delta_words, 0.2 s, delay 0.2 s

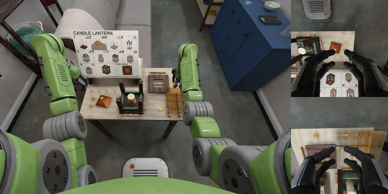R 205 686 501, -1 100 0, -1 0 -100, 21, tips 19 -19 146, 18 19 147, -18 19 147, -18 -19 146. L -349 561 391, 0 100 0, -100 0 5, 21, tips 18 19 147, 18 -18 146, -18 -19 147, -18 19 147. Base. Camera 1659, 0 87 50, 100 0 0

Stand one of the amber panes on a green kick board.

R right 1 down 3 away 2 tipright 1 close 10t500503499i500495499m500495499r500504499 L left 1 away 1 open 1t500500499i500500500m500500500r500500501 B500500500
